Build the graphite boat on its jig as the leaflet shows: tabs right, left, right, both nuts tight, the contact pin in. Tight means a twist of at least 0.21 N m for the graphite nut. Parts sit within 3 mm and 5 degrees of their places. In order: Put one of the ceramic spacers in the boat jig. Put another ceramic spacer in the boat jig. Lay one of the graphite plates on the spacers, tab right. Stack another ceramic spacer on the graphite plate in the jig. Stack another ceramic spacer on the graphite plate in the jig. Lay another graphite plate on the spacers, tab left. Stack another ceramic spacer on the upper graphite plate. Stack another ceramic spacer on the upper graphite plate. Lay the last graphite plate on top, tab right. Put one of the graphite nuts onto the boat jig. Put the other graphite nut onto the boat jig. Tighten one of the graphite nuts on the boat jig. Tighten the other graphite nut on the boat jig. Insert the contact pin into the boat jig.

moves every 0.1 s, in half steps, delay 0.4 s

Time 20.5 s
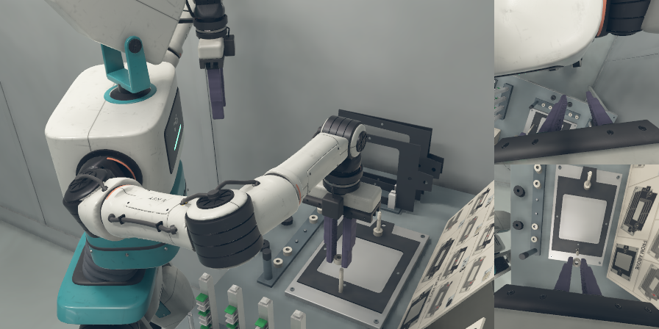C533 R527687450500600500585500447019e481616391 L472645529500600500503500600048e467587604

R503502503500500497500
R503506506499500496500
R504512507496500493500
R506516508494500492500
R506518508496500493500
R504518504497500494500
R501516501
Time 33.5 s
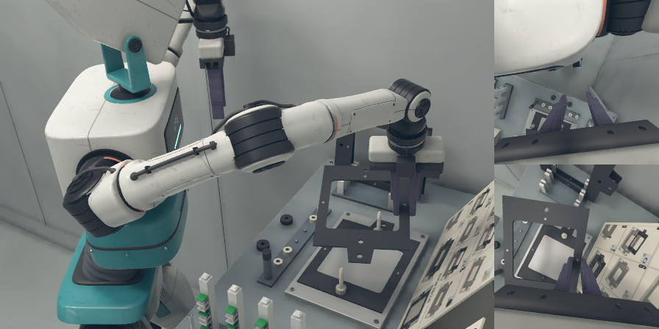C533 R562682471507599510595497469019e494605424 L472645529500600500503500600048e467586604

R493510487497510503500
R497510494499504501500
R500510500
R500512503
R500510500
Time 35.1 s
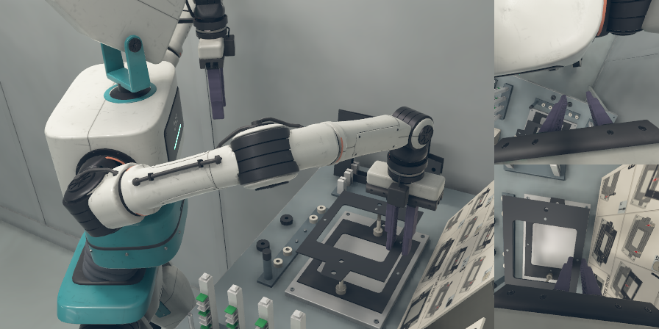C533 R558692461500600500585500447019e495610422 L472645529500600500503500600048e467586604

R500512500
R500512500
R500512500
R500512500
R500514500
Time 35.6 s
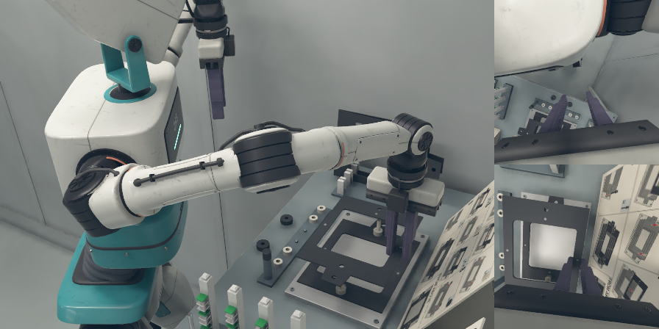C533 R558695461500600500585500447019e496611422 L472645529500600500503500600048e467586604

R499518501e504516496
R499524501e507526493
R500530500
R500530500
R500528500
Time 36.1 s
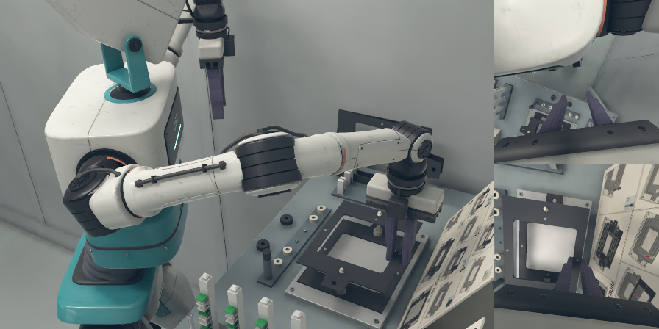C533 R558700461500600500585500447019e497614421 L472645529500600500502500600048e467586604

R500522500
R500514500
hold
R499500501
hold
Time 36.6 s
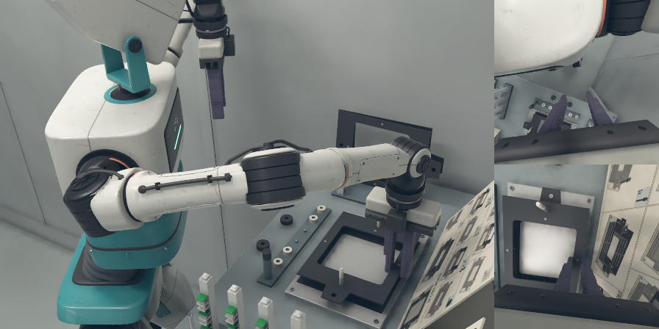C533 R558707461500600500585500447019e498619421 L472645529500600500503500600048e467586604

hold
hold
R500500500500500500517
hold
hold
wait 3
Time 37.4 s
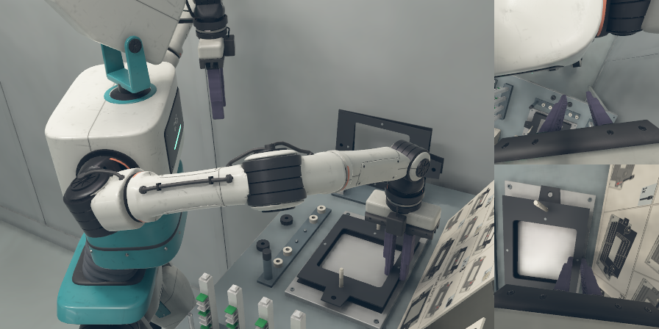C533 R558708461500600499585500447020e498619421 L472645529500600500503500600048e467586604

R500498500
R499482501
R496464504
R485452519
R472450537
R458466560
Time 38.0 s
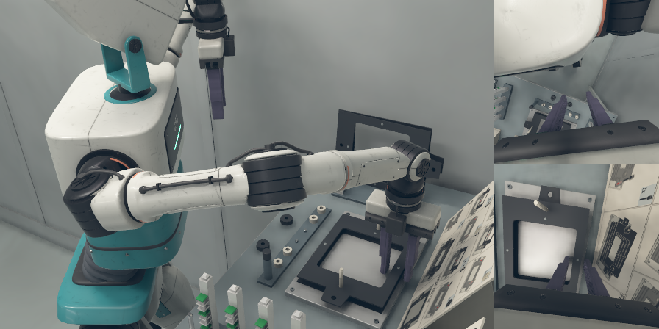C533 R558706461500600500585500447036e498618421 L472645529500600500503500600048e467587604

R445486577
R439498583
R438500584e498476537
R438500584
R439500586
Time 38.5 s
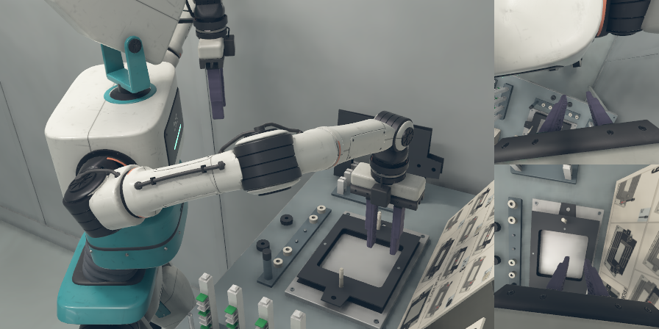C533 R549697474500600499585500447036e496611423 L472645529500600500503500600048e467587604

R439500586
R439502583
R445510574
R454520561
R471526539
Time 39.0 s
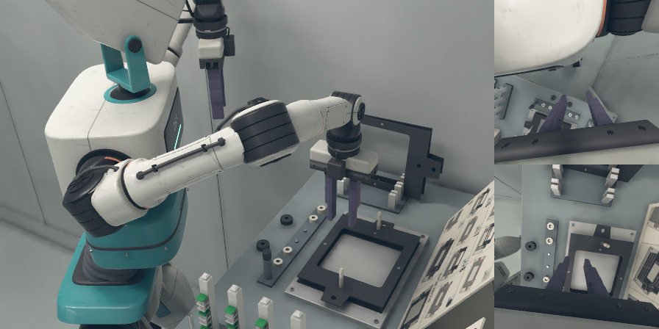C533 R530696499500600499585499447036e496605436 L472645529500600500503500600048e467586604

R486526517
R497516506
hold
R500500500
hold
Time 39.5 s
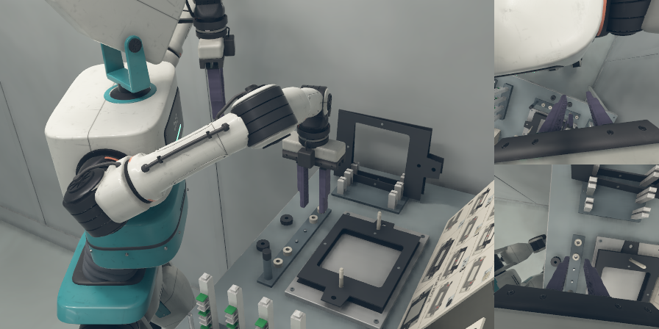C533 R521702511500600499585500447036e496607446 L472645529500600500503500600048e467586604

hold
R500506500
R500514500
R500528500e501506504
R500534500
R500530500
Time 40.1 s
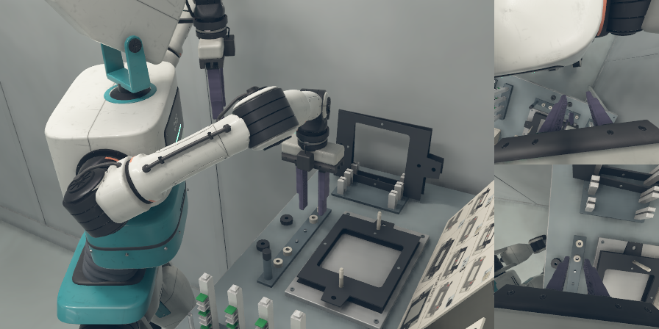C533 R521703511500600500585500447036e497607446 L472645529500600500503500600048e467586604

R501518501
R500510500
hold
hold
R500498500501500499473
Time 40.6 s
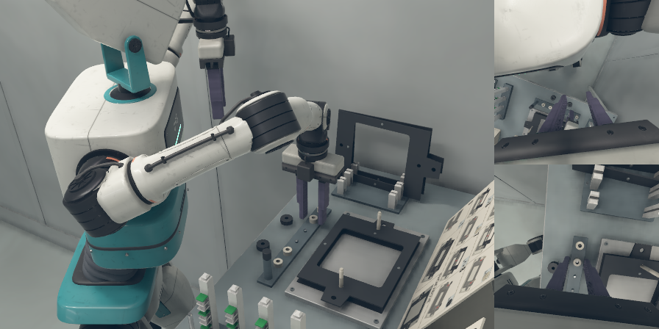C533 R521710511500600500585500447036e498610448 L472645529500600500503500600048e467586604

hold
hold
hold
hold
hold
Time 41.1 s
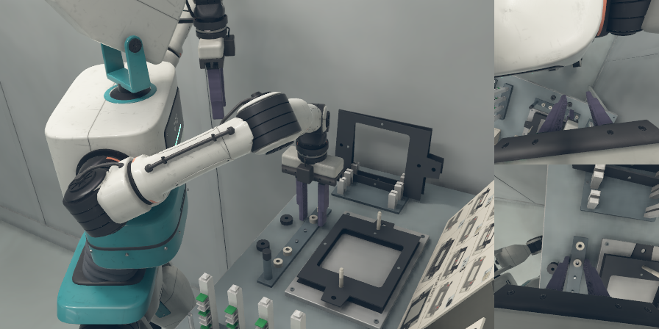C533 R521710511500600500585500447036e498610448 L472645529500600500503500600048e467586604

R500498500
R500490500
R500474500
R501452499
R508432494
R525422485
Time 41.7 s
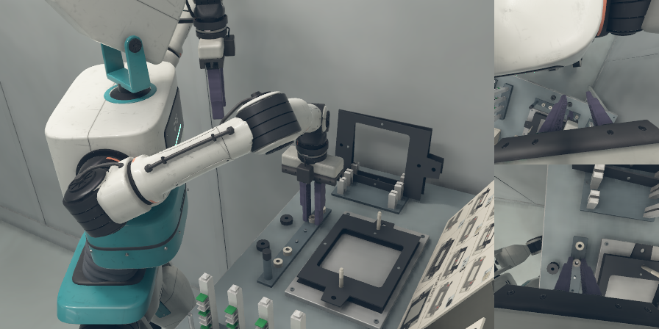C533 R521709511500600500585500447019e497609447 L472645529500600500503500600048e467586604

R546422475
R565438462
R579456456
R586478452
R586494452
